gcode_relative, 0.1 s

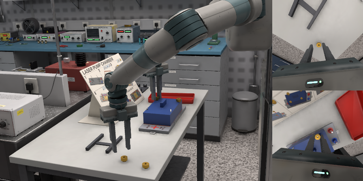R 465 -28 90, 0 -1 -100, -75 -66 0, 23. L 549 463 56, 0 -1 -100, -85 -52 0, 42. Base. Camera 282 1595 633, 17 -94 -29, -99 -16 -5

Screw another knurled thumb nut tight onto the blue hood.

T1 G91 G1 X0.0 Y0.0 Z0.0 A-0.1 B0.0 C0.1 S38.3
T2 G91 G1 X-2.6 Y1.2 Z-4.4 A-0.1 B0.1 C0.5 S42.2
